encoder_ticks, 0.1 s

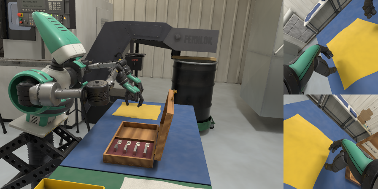R joints 107 -1 -82 94 56 -100 90, 470 157 927, 0 0 -100, 100 1 0, 50, tips 15 14 124, 24 79 125, 6 79 125, -10 40 66, -22 39 59. L joints 109 105 -83 129 83 -66 22, 440 384 927, 0 1 -100, -100 7 0, 38, tips 15 -20 125, 24 -74 126, 7 -74 126, -10 -40 66, -22 -40 59. Torso joints 153. Base. Camera 675 -1104 1344, -12 96 -27, 99 14 5
3261,2032,1115,3122,2680,914,3069,50,15,14,124,24,79,125,6,79,125,-10,40,66,-22,39,59,3294,3244,1108,3516,2995,1294,2299,38,15,-20,125,24,-74,126,7,-74,126,-10,-40,66,-22,-40,59,153,0,0,2048

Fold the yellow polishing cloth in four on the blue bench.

3261,2032,1116,3122,2681,914,3069,50,15,14,124,24,80,125,6,79,125,-10,40,66,-22,40,59,3280,3189,1109,3471,2977,1302,2311,50,15,-14,124,24,-79,126,7,-79,126,-10,-40,66,-21,-40,59,153,0,0,2048
